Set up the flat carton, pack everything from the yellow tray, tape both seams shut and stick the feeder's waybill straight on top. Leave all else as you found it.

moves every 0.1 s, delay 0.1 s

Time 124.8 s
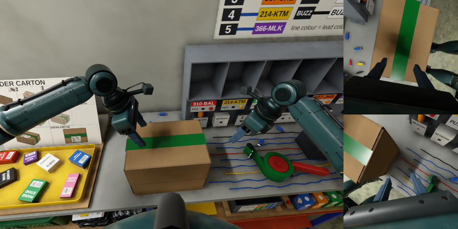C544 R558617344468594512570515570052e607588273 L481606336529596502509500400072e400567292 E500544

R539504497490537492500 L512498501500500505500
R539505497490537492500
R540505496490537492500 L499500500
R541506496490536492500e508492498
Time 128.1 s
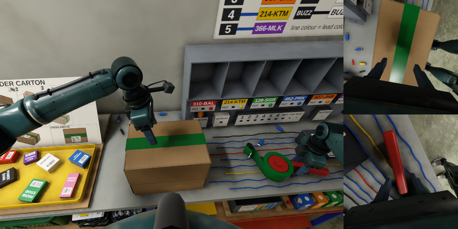C544 R628662338500600500473500404052e607591267 L486605337521598502509500400072e411564300 E500544

hold
hold
R500500500500500500460
R500500500500500500460
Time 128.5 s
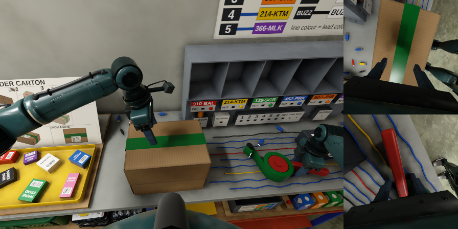C544 R629663338500600500473500404051e607591267 L486605337521598502509500400072e411564300 E500544

R500500500500500500460
R500500500500500500462
hold
hold
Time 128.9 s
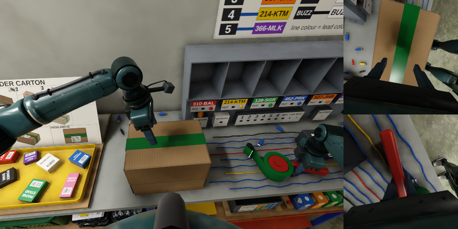C544 R629663338500600500473500404022e607591267 L486605337521598502509500400072e411564300 E500544

hold
hold
R499487500
R499472500e512492493
R500455501
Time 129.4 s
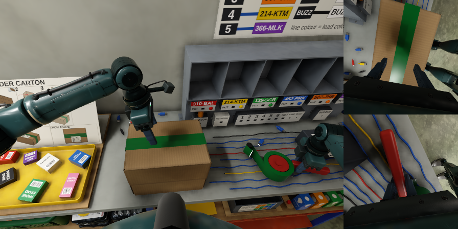C544 R628660338501600500473500404022e608591266 L486605337521598502509500400072e411564300 E500544

R498447501501499501500
R491451504507494499500
R484460506513487496500
R478468507518482493500
